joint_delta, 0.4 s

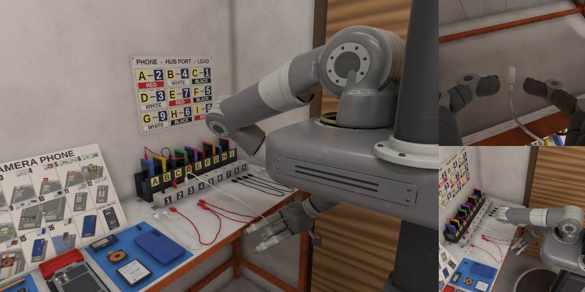R joints 2 105 -35 122 11 -126 -7, 352 -156 700, 65 26 -72, 0 94 34, 28, tips 0 -27 158, 30 123 159, 0 24 160, -30 125 157. Torso joints 879. Base. Camera -108 535 1267, 68 -68 -27, -72 -70 -4

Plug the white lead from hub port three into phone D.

R502501499500500498500492t500505500i500503497m500496500r500500500 B500500500
